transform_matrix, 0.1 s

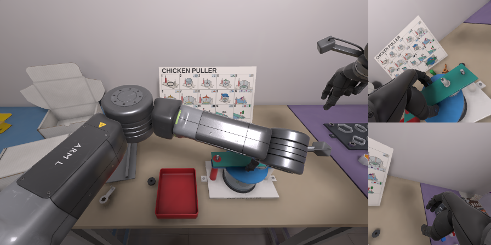R 517 -395 284, 4 -3 -100, 86 -50 5, 40, tips 15 20 124, 24 74 126, 6 74 125, -10 40 66, -21 39 59. L 399 -164 131, 7 1 -100, -99 -11 -7, 53, tips 14 -14 124, 24 -81 126, 7 -82 126, -10 -43 56, -22 -42 51. Base. Camera 86 3 547, 75 7 -66, 8 -100 0
right matrix: 0.502 0.864 0.042 0.517 0.865 -0.502 -0.027 -0.395 -0.002 0.050 -0.999 0.284; gripper: 0.040; thumb: 0.015 0.020 0.124; index: 0.024 0.074 0.126; middle: 0.006 0.074 0.125; ring: -0.010 0.040 0.066; little: -0.021 0.039 0.059
left matrix: 0.112 -0.991 0.067 0.399 -0.994 -0.112 0.006 -0.164 0.002 -0.067 -0.998 0.131; gripper: 0.053; thumb: 0.014 -0.014 0.124; index: 0.024 -0.081 0.126; middle: 0.007 -0.082 0.126; ring: -0.010 -0.043 0.056; little: -0.022 -0.042 0.051
base: 0.000 0.000 0.000

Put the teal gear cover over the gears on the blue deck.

right matrix: 0.502 0.864 0.042 0.517 0.865 -0.501 -0.027 -0.395 -0.002 0.050 -0.999 0.284; middle: 0.006 0.075 0.125
left matrix: 0.112 -0.992 0.067 0.399 -0.994 -0.111 0.006 -0.164 0.001 -0.067 -0.998 0.130; gripper: 0.057; thumb: 0.014 -0.011 0.124; index: 0.024 -0.084 0.125; middle: 0.007 -0.084 0.125; ring: -0.011 -0.043 0.056
